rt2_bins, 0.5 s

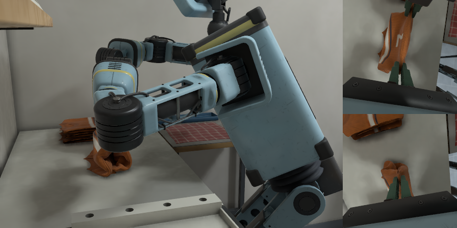R 491 22 944, 8 -14 -99, -88 -48 0, 8. L 414 157 946, 21 -38 -90, -88 -48 0, 7. Base. Camera -13 1209 1251, 23 -95 -23, -97 -23 -1

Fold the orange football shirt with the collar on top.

0 105 116 104 135 132 128 237 106 115 104 139 135 128 237 128 128 128
